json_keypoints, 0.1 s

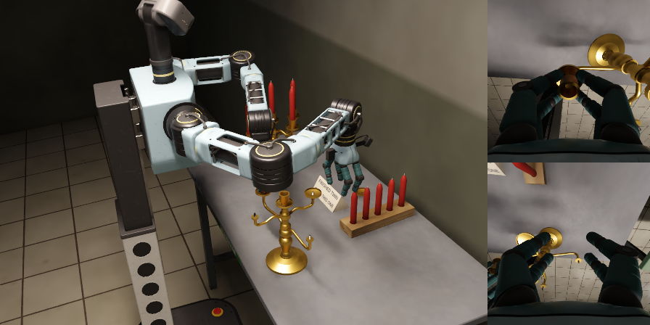R 464 -323 1060, 0 0 -100, 15 -99 0, 50, tips 19 -33 131, 19 33 131, -19 33 131, -19 -33 131. L 299 -108 976, 0 1 -100, 11 -99 -1, 16, tips 18 17 130, 19 -15 130, -19 -17 130, -19 17 131. Base. Camera -106 -1393 1828, 23 84 -50, 95 -30 -7
{"right": {"points": [464.5, -323.3, 1179.7, 458.8, -288.2, 1059.8, 469.2, -357.7, 1059.5], "thumb": [18.9, -33.5, 131.0], "index": [18.6, 33.0, 130.9], "middle": [-18.6, 33.2, 131.0], "ring": [-18.6, -33.2, 131.1]}, "left": {"points": [299.0, -108.6, 1095.6, 300.9, -126.0, 975.5, 296.9, -89.8, 975.8], "thumb": [18.4, 17.3, 130.5], "index": [18.6, -15.4, 130.3], "middle": [-18.6, -16.9, 130.5], "ring": [-18.6, 16.7, 130.8]}, "base": [0.0, 0.0, 0.000]}

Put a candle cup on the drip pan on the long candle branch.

{"right": {"points": [464.4, -322.8, 1179.8, 458.6, -287.7, 1059.9, 469.1, -357.4, 1059.7], "thumb": [18.9, -33.3, 131.0], "index": [18.6, 33.8, 131.0], "middle": [-18.6, 32.9, 131.0], "ring": [-18.6, -33.3, 131.1]}, "left": {"points": [299.0, -108.3, 1095.4, 312.2, -125.0, 975.3, 285.5, -90.8, 975.5], "thumb": [18.5, 19.6, 130.8], "index": [18.6, -20.2, 130.8], "middle": [-18.6, -20.3, 131.1], "ring": [-18.6, 19.2, 130.8]}}
